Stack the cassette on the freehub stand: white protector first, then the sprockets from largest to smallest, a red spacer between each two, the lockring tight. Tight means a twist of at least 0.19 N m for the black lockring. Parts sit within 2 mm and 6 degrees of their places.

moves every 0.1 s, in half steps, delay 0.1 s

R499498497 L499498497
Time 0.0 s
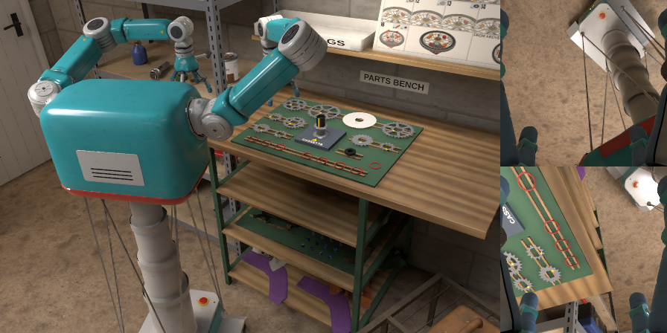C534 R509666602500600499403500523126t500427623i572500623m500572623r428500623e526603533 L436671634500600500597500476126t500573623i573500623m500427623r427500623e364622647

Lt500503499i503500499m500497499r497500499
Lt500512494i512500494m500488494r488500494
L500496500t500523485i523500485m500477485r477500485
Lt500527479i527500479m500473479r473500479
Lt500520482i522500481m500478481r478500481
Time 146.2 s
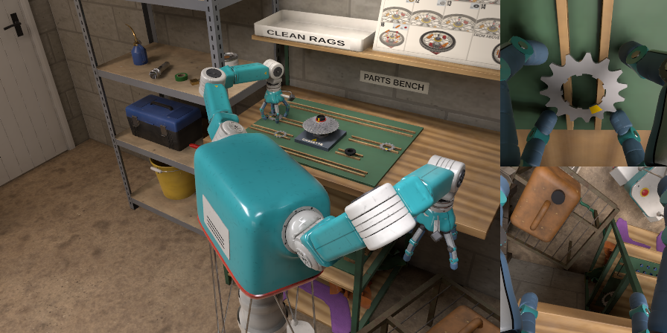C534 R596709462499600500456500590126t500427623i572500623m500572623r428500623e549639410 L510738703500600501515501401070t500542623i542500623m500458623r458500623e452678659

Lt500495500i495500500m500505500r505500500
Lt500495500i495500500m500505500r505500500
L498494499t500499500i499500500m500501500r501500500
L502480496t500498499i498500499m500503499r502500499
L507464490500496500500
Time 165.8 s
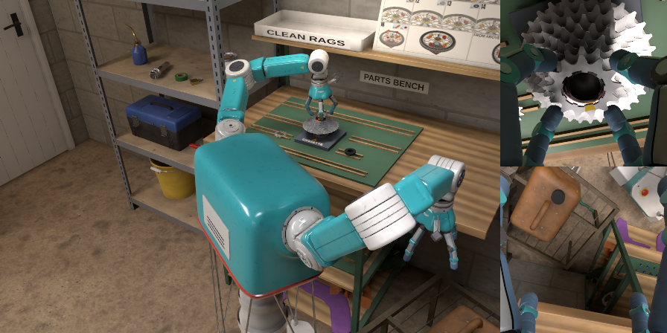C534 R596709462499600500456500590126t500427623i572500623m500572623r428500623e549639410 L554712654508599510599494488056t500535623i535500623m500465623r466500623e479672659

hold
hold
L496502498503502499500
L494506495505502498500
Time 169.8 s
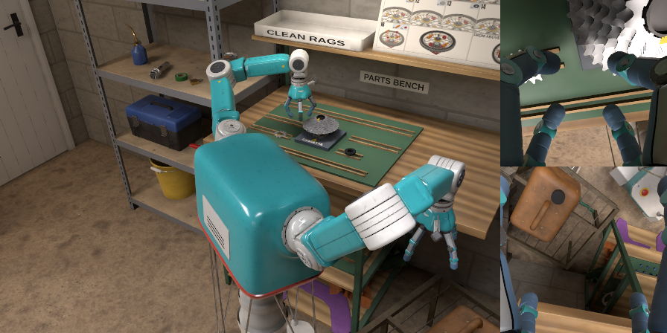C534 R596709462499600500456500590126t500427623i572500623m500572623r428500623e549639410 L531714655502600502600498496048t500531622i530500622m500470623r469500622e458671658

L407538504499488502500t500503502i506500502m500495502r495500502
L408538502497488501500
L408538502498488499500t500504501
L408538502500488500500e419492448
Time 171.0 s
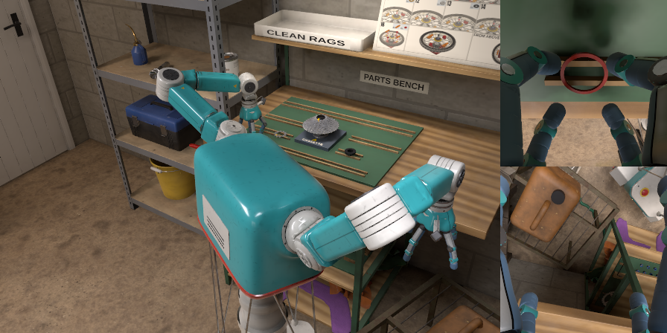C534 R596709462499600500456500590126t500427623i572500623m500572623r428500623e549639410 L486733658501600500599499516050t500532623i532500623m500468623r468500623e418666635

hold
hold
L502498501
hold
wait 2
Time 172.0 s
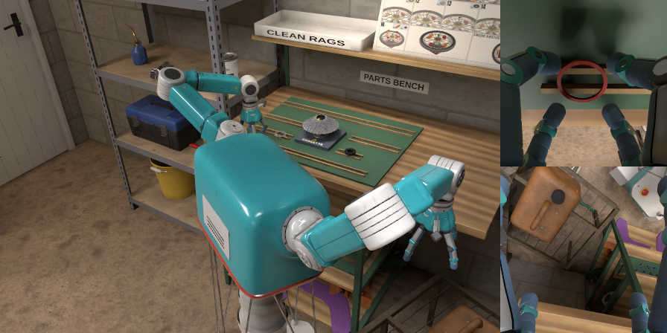C534 R596709462499600500456500590126t500427623i572500623m500572623r428500623e549639410 L487736658501600500599499516050t500532623i532500623m500468623r468500623e419666636

L500512500
hold
L500502500
L500502500500500500500
Lt500496500i496500500m500504500r504500500
L500498500t500495500m500505500
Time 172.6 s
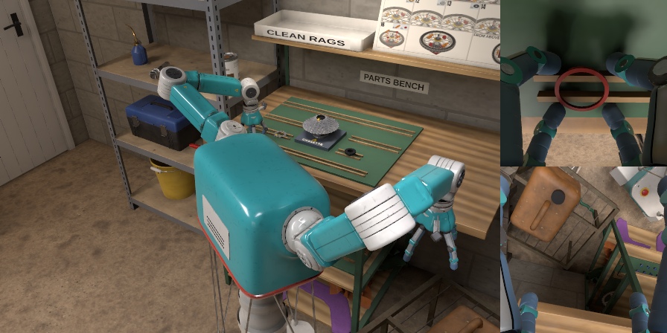C534 R596709462499600500456500590126t500427623i572500623m500572623r428500623e549639410 L487738658500600500599500516050t500532623i532500623m500468623r468500623e420666637

L500494500r505500500
Lt500495500i495500500m500505500r505500500
L498494499t500501500i496500500m500505500r505500500
Lt500501500i495500500m500505500r505500500
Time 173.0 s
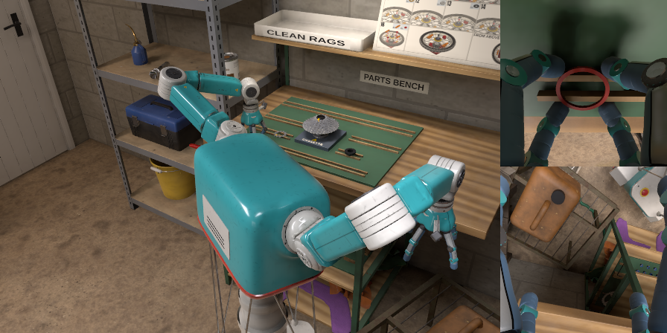C534 R596709462499600500456500590126t500427623i572500623m500572623r428500623e549639410 L487738658500600500599500516040t500527623i528500623m500473623r473500623e420666637

L500494500i501500500m500505500r502500500
L503482499t500497499i497500499m500503499r503500499
L512466499
L538458498r502500499
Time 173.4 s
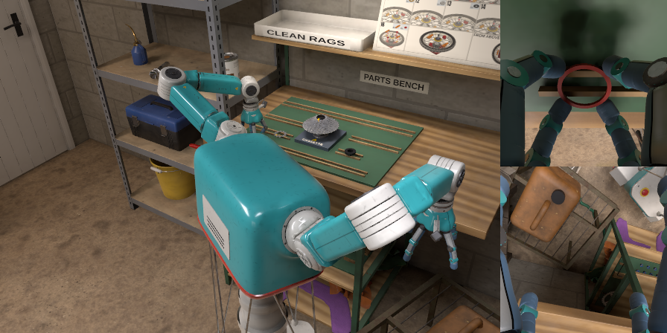C534 R596709462499600500456500590126t500427623i572500623m500572623r428500623e549639410 L487735658500600500599500516038t500528623i527500623m500476623r475500623e419666637

L570458498
L588460498
L595458497
L597456496
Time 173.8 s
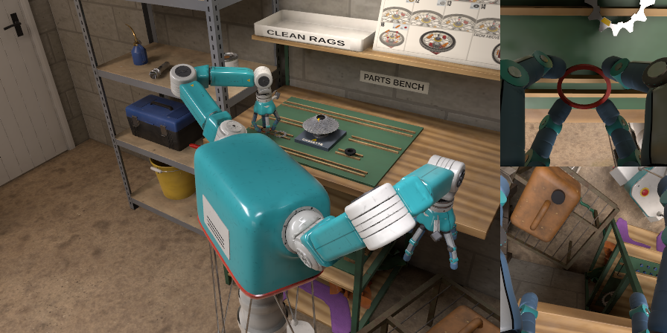C534 R596709462499600500456500590126t500427623i572500623m500572623r428500623e549639410 L502727657500600500599500516038t500528623i527500623m500476623r476500623e429667645

L597458496
L597458496
L597458496
L597460496502500501500e604504523
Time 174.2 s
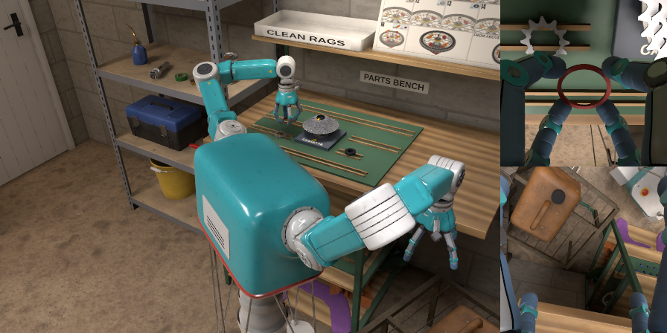C534 R596709462499600500456500590126t500427623i572500623m500572623r428500623e549639410 L524718656500600500599500516038t500528623i527500623m500476623r476500623e449671656

L597464496e607498513
L596476495e601500506
L590492497500500500500
L570502498
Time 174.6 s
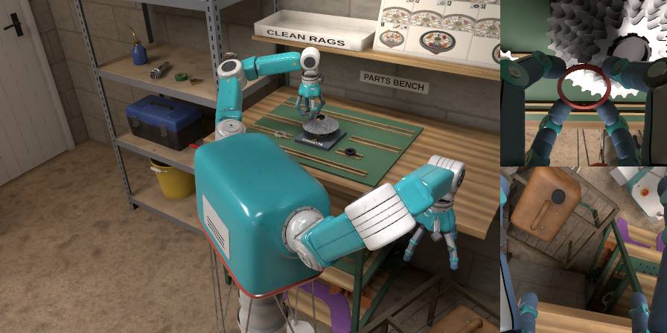C534 R596709462499600500456500590126t500427623i572500623m500572623r428500623e549639410 L545712655499600500599501516038t500528623i527500623m500476623r476500623e472672659

L546504497
L521502499
hold
hold
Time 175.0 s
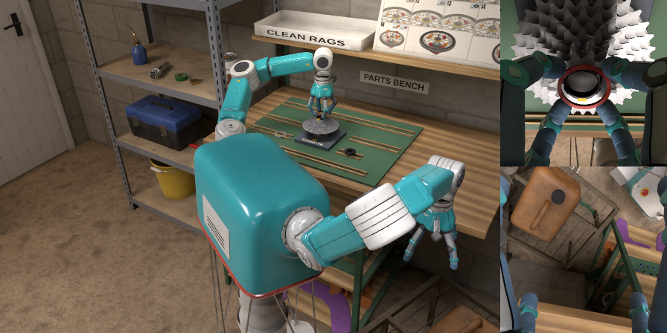C534 R596709462499600500456500590126t500427623i572500623m500572623r428500623e549639410 L554713654499600500599501516038t500528623i527500623m500476623r476500623e483673659

hold
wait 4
L494504495
L489510490
L492508494
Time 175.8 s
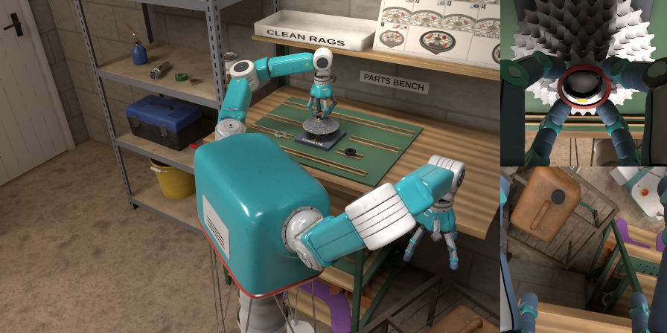C534 R596709462499600500456500590126t500427623i572500623m500572623r428500623e549639410 L553713654500600500599500516038t500528623i527500623m500476623r476500623e482673659

hold
hold
hold
Lt500499500i499500500m500501500r501500500
Lt500499500i500500501m500501500r501500500
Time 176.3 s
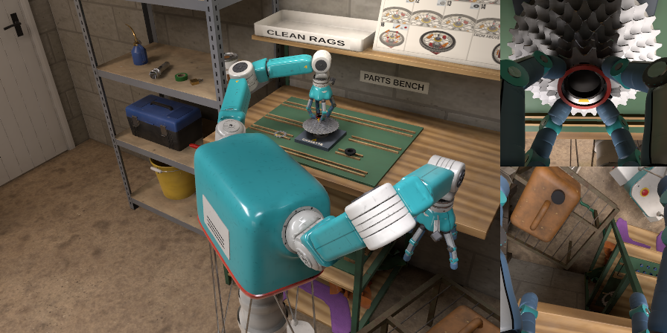C534 R596709462499600500456500590126t500427623i572500623m500572623r428500623e549639410 L553714653500600500599500516038t500528623i527500623m500476623r475500623e481674659

Lt500502500i502500500m500498500r498500500
Lt500503500i503500500m500497500r497500500
hold
Lt500501500
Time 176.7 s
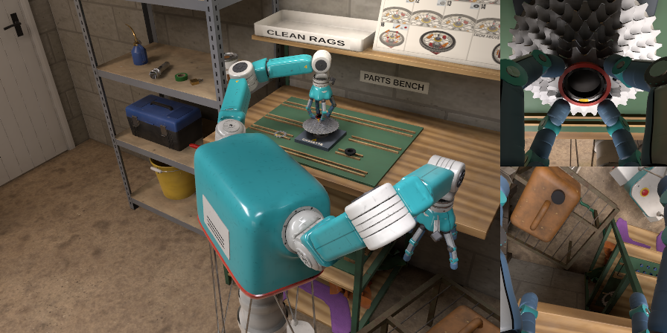C534 R596709462499600500456500590126t500427623i572500623m500572623r428500623e549639410 L553714653500600500599500516042t500530623i529500623m500474623r474500623e481674659

Lt500499500
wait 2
L498496499t500507500i509500500m500490500r491500500
Lt500508500i511500500r490500500
L500494500i508500500m500491500
L497492501i502500500
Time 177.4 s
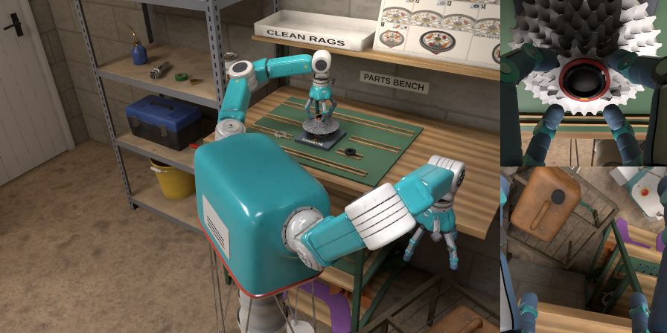C534 R596709462499600500456500590126t500427623i572500623m500572623r428500623e549639410 L552714653500600500599500516057t500536623i537500624m500465623r465500623e481673659

L493482501
L480474504
L452480512501500498500
L422492520
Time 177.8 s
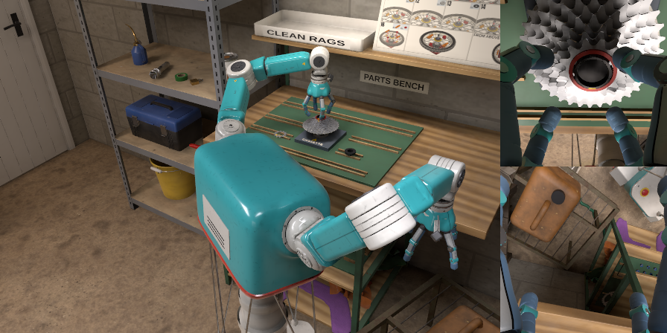C534 R596709462499600500456500590126t500427623i572500623m500572623r428500623e549639410 L550711654500600500599500516061t500538623i538500624m500463623r463500623e480672659

L405506523
L404520525
L411540524
L419556521
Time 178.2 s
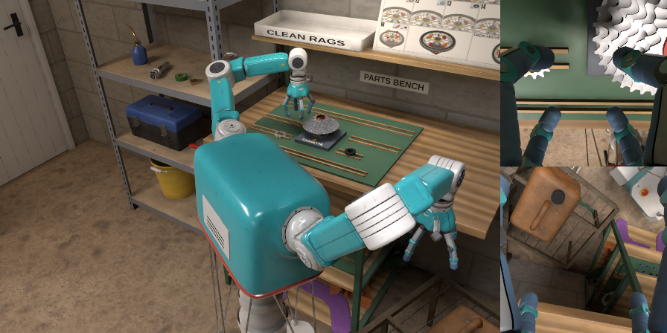C534 R596709462499600500456500590126t500427623i572500623m500572623r428500623e549639410 L530714660501600501599499516061t500538623i538500624m500463623r463500623e461672659

L432568516
L445570513
L460558510
L474538508
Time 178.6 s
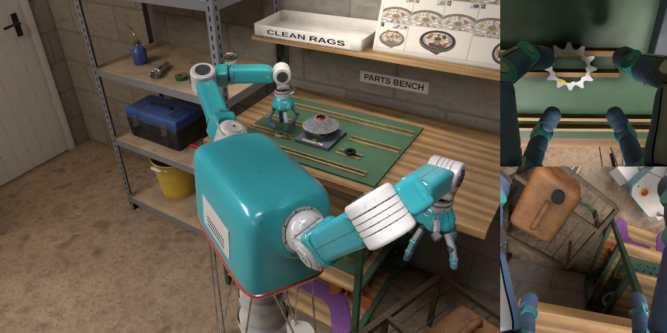C534 R596709462499600500456500590126t500427623i572500623m500572623r428500623e549639410 L516729664500600501599500516061t500538623i538500624m500463623r463500623e445672655

L488518503
L496504500
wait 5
L502498501
hold
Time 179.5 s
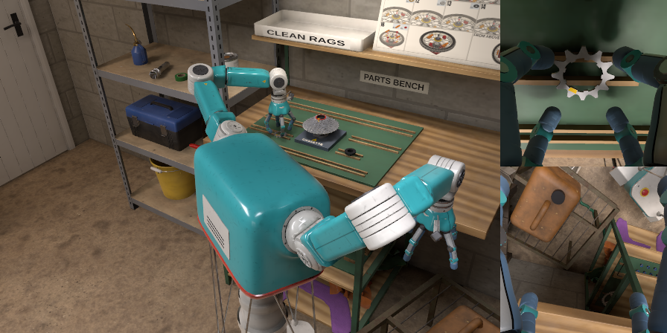C534 R596709462499600500456500590126t500427623i572500623m500572623r428500623e549639410 L514733664500600501599500516061t500538623i538500624m500463623r463500623e443671654

hold
hold
L500508500t500502500i502500500m500498500r498500500
L501520503498500499500
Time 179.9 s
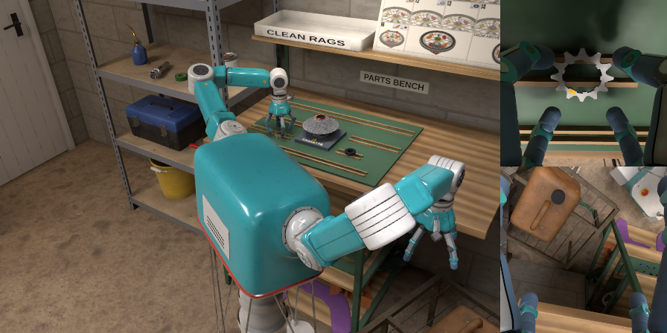C534 R596709462499600500456500590126t500427623i572500623m500572623r428500623e549639410 L514733664500600501599500516062t500538623i538500624m500462623r463500623e443671654

L501524503
L499522502
L498512499
hold
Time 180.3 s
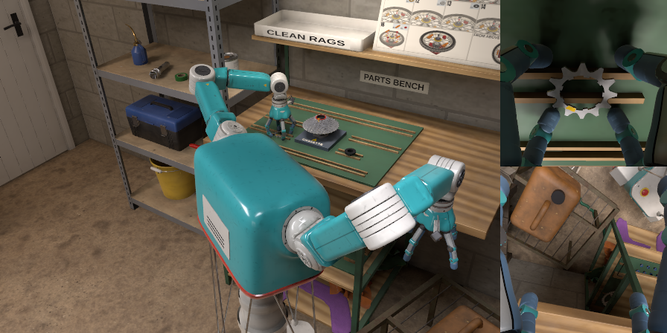C534 R596709462499600500456500590126t500427623i572500623m500572623r428500623e549639410 L515738665500600500599500516065t500539623i539500623m500461623r461500623e444672655

hold
L498496499t500496500i496500500m500504500r504500500
L498494499t500495500i495500500m500505500r505500500
Lt500495500i495500500m500505500r505500500
L500494500t500495500i495500500m500506500r505500500
Lt500495500i495500500m500506500r505500500
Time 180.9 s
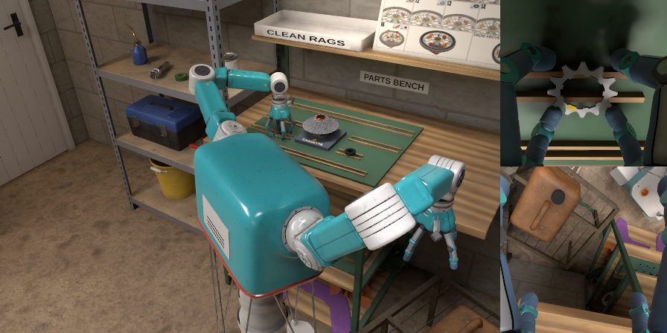C534 R596709462499600500456500590126t500427623i572500623m500572623r428500623e549639410 L515738665500600500599500516057t500535623i536500623m500465623r465500623e443672655

Lt500495500i495500500m500506500r505500500
Lt500499500i498500500m500501500r501500500
L499494497t500498499i497500499m500504499r503500499
L501480498
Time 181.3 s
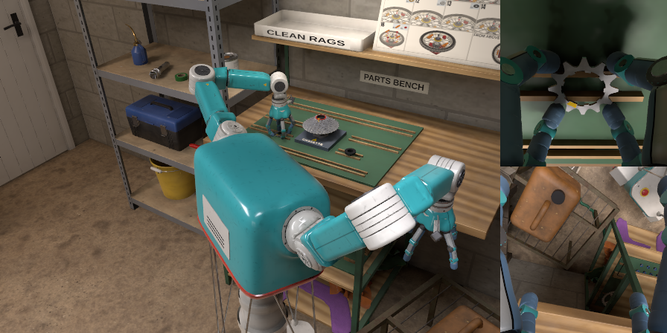C534 R596709462499600500456500590126t500427623i572500623m500572623r428500623e549639410 L515737665500600500599500516052t500532624i533500624m500467624r467500624e444672655

L505460498500498500500
L525438494500488500500
L545424489500476500500
L563418484500470500500
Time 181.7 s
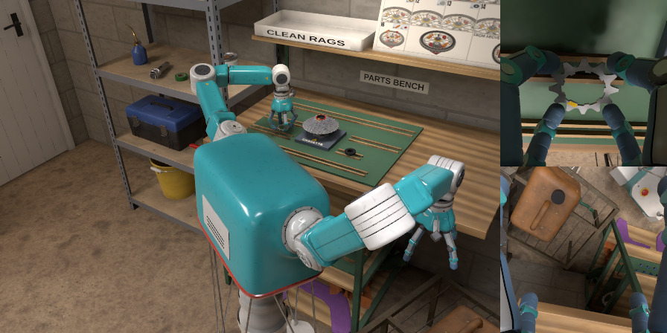C534 R596709462499600500456500590126t500427623i572500623m500572623r428500623e549639410 L518727664501600500598500522051t500532623i532500623m500468624r468500623e445672655

L576422481502468501500e575496518
L584436478502468501500
L589452476500470500500
L589476476500468500500
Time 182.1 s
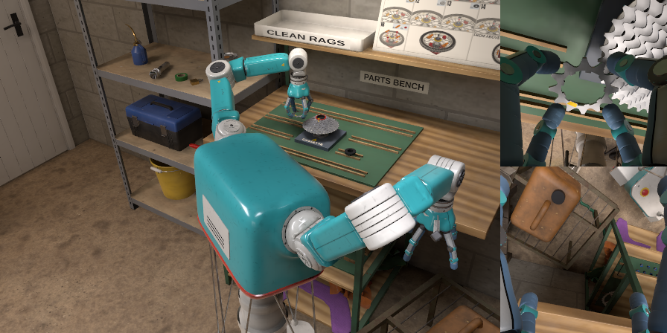C534 R596709462499600500456500590126t500427623i572500623m500572623r428500623e549639410 L535713659500600500590500544051t500532623i532500623m500468624r468500623e461671659

L584492478500466500500
L566502483500472500500
L545506489500482500500
L521506492
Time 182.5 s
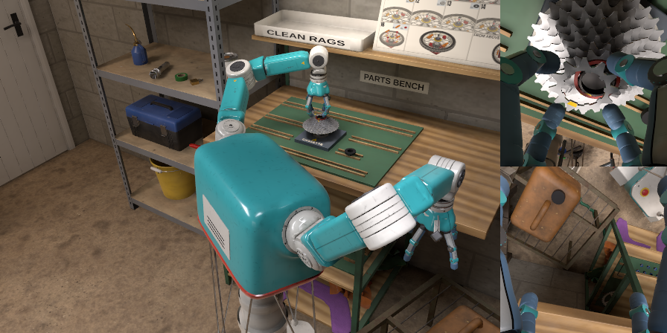C534 R596709462499600500456500590126t500427623i572500623m500572623r428500623e549639410 L551711655500600500578500563051t500532623i532500623m500468624r468500623e479672659

L505504498501498498500
hold
hold
hold
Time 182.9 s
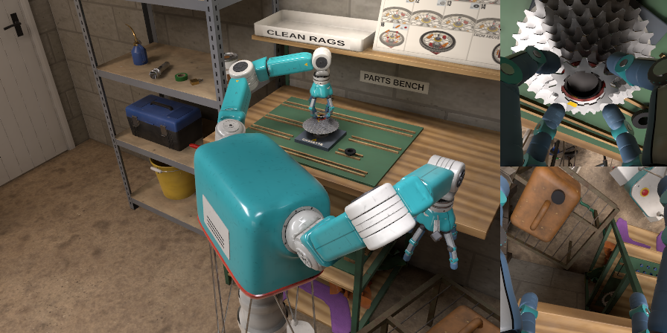C534 R596709462499600500456500590126t500427623i572500623m500572623r428500623e549639410 L553713655500600500577500564051t500532623i532500623m500468624r468500623e482673659

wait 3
L496498498
hold
L498496499
hold
hold
L499506497497500501500
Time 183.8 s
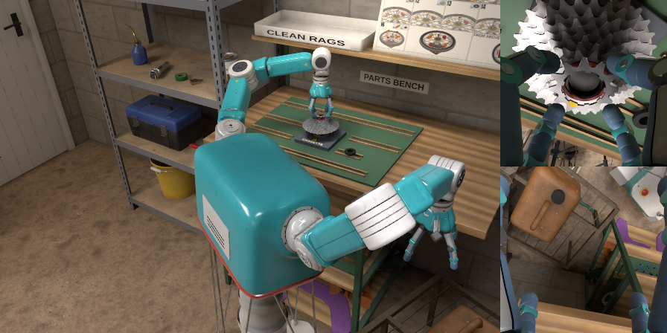C534 R596709462499600500456500590126t500427623i572500623m500572623r428500623e549639410 L553712655500600500577500564051t500532623i532500623m500468624r468500623e482673659

L499512497
L499510497497500501500
hold
hold
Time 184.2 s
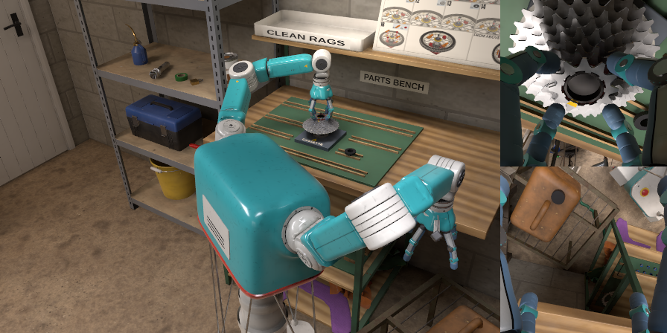C534 R596709462499600500456500590126t500427623i572500623m500572623r428500623e549639410 L553715654500600498577501564051t500532623i532500623m500468624r468500623e482674659

hold
Lt500499500i499500500m500502500r501500500
Lt500500501i499500500m500501500r501500500
Lt500502500i502500500m500498500r498500500
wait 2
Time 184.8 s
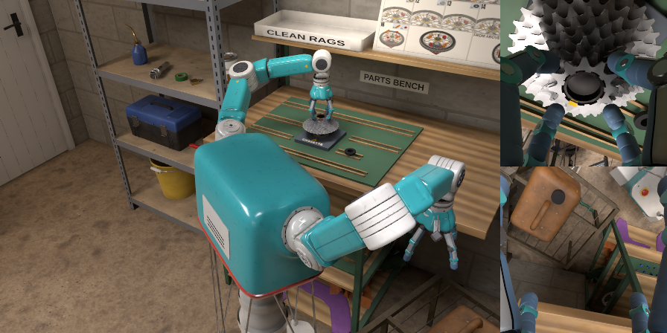C534 R596709462499600500456500590126t500427623i572500623m500572623r428500623e549639410 L553715654500600498577502564053t500533624i533500623m500467624r467500623e482674659

Lm500498500
Lm500499500
hold
Lm500500499
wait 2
L496498498
L497498496
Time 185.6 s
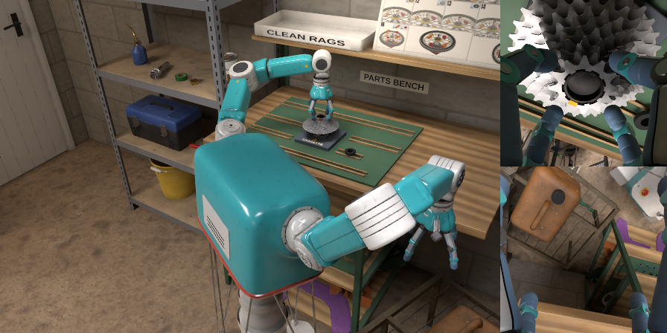C534 R596709462499600500456500590126t500427623i572500623m500572623r428500623e549639410 L553715654500600498577502564055t500534623i534500623m500466623r466500623e482674659

L498496495
hold
L500498500
L500498504
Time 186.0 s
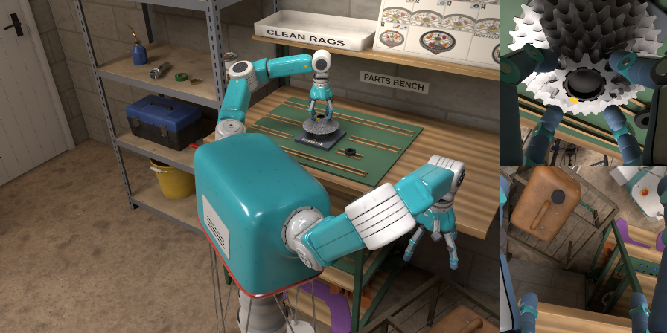C534 R596709462499600500456500590126t500427623i572500623m500572623r428500623e549639410 L553715653500600498577502564056t500535623i534500623m500465623r466500623e482674659

hold
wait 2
Lt500502500i502500500m500498500r498500500
L498494499
L503482495i502500500r498500500
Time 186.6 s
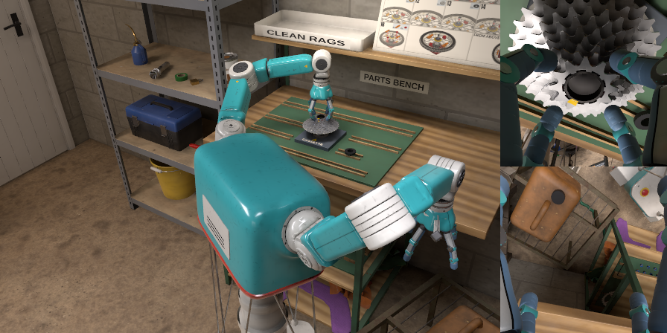C534 R596709462499600500456500590126t500427623i572500623m500572623r428500623e549639410 L553715654500600498577502564057t500535623i535500623m500465623r465500623e482674659

L509470486
L526476459
L543490434501500498500
L553502421503500499500e559494484
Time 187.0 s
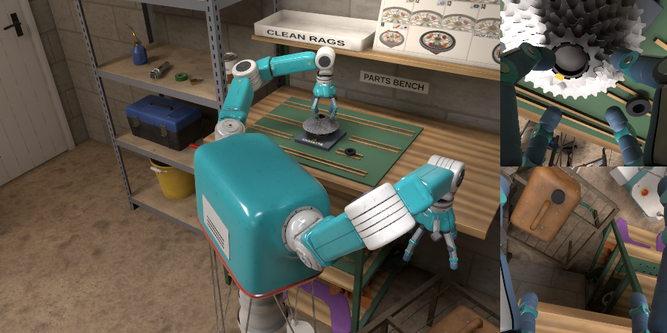C534 R596709462499600500456500590126t500427623i572500623m500572623r428500623e549639410 L557711648500600498577501564059t500536623i536500623m500464623r464500623e485672658

L556510420e563494479
L550532424500502500500
L544552430500502500500
L541560438
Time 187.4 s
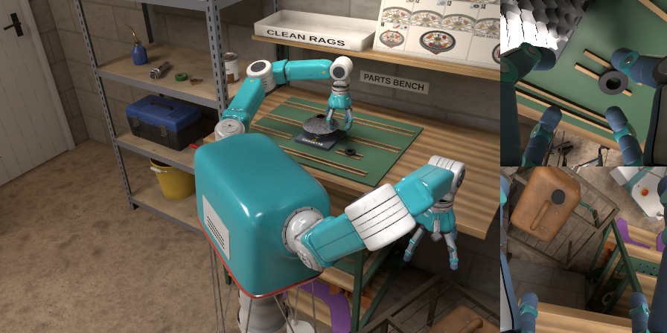C534 R596709462499600500456500590126t500427623i572500623m500572623r428500623e549639410 L568716631500600499577501563059t500536623i536500623m500464623r464500623e498672654

L538558445503500499500
L527546458
L517532470501502498500
L507516486
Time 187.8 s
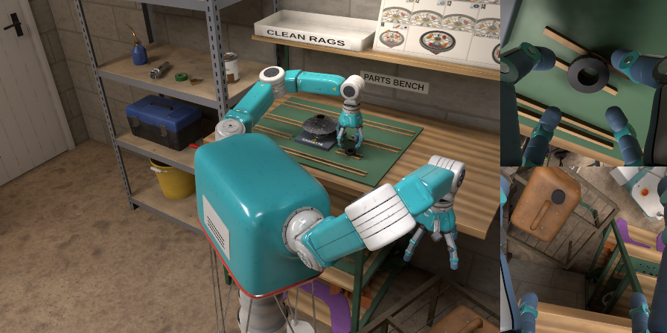C534 R596709462499600500456500590126t500427623i572500623m500572623r428500623e549639410 L576727621500600500577500563059t500536623i536500623m500464623r464500623e509677650

L502502496
hold
hold
L498508499
L496520498
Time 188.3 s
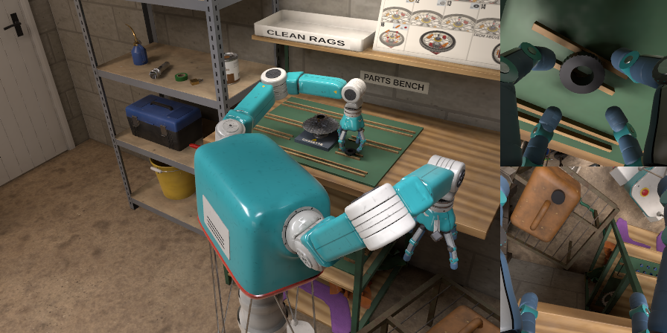C534 R596709462499600500456500590126t500427623i572500623m500572623r428500623e549639410 L576729620501600500578499563059t500536623i536500623m500464623r464500623e510679650

L496526498
L498522499
L498512499
hold
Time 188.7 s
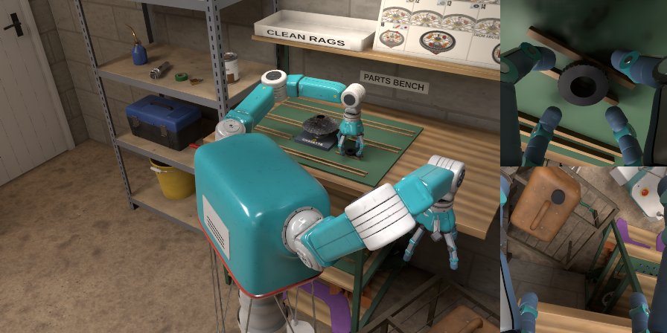C534 R596709462499600500456500590126t500427623i572500623m500572623r428500623e549639410 L576734619501600500578499563059t500536623i536500623m500464623r464500623e510681650

hold
hold
Lt500495500i495500500m500505500r505500500
hold
Lt500495500i495500500r505500500
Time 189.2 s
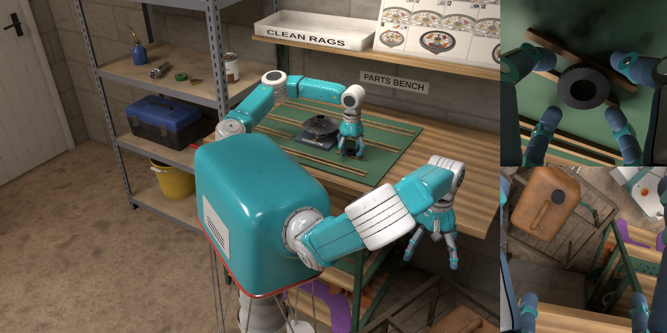C534 R596709462499600500456500590126t500427623i572500623m500572623r428500623e549639410 L576735619501600500578499563055t500534623i535500623m500465623r465500623e510681651

Lt500495500i495500500m500504500r505500500
Lt500495500i495500500m500504500r505500500
Lt500495500i495500500m500504500r505500500
Lt500495500i495500500m500504500r505500500
